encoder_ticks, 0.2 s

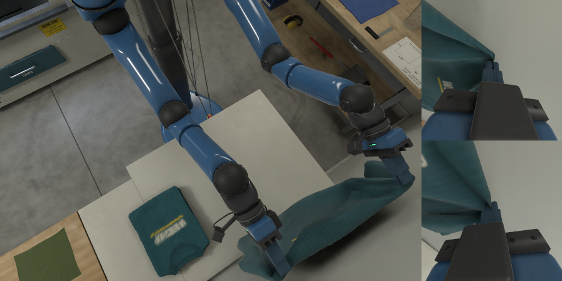R joints -3 68 60 -4 -52 -87, 921 -185 672, 97 -1 -24, 24 0 97, 3. L joints -2 69 58 -2 -51 91, 923 187 673, 97 -1 -24, 24 -1 97, 2. Torso joints 818. Base. Camera 742 -258 1243, -25 16 -95, 53 85 0
2014,2824,2726,1998,1457,1064,3,2021,2831,2713,2025,1463,3088,2,818,0,0,2048

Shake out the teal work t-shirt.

2013,2823,2728,1997,1457,1064,0,2021,2830,2717,2025,1463,3088,0,818,0,0,2048
